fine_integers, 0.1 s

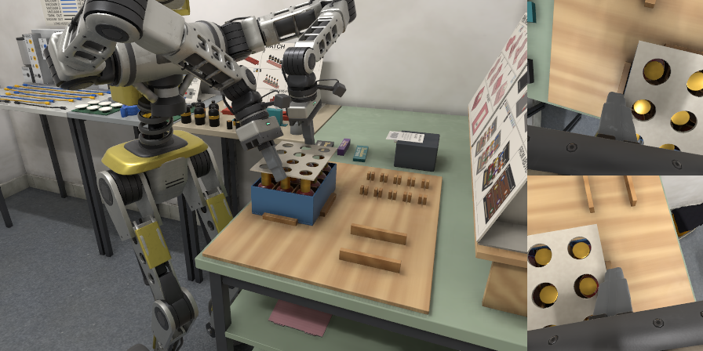R 423 16 123, 53 4 -85, 36 -91 18, 0. L 344 207 125, 1 20 -98, 37 -91 -18, 0. Base. Camera 960 -537 478, -66 62 -42, 69 72 -3
42328,1578,12335,28836,6221,8314,0,34439,20707,12502,-28912,-5558,-693,0,0,0,0

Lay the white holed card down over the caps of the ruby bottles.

42181,1937,11137,28920,6286,8320,34,34506,20541,11305,-29078,-5588,-750,42,-1,-1,-2
